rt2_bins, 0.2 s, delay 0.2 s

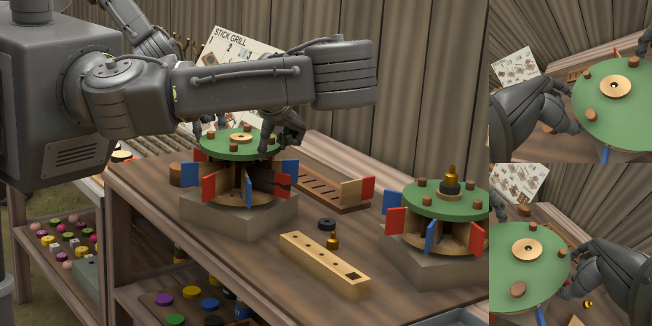R 473 -120 178, -2 25 -97, 100 9 0, 36, tips 10 6 104, 16 73 105, 5 37 62, -8 34 55, -18 33 50. L 448 36 176, 7 -25 -97, -97 -25 0, 34, tips 10 -8 105, 18 -71 106, 6 -37 62, -8 -33 55, -18 -33 50. Base. Camera -557 -1137 705, 64 68 -36, 74 -68 3

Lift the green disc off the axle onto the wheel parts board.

0 127 128 151 128 128 128 188 128 128 128 128 128 128 128 128 128 128 128 128 128 128 128 128 128 152 128 128 128 196 128 128 128 128 128 128 128 128 128 128 128 128 128 128 128 128 128 128
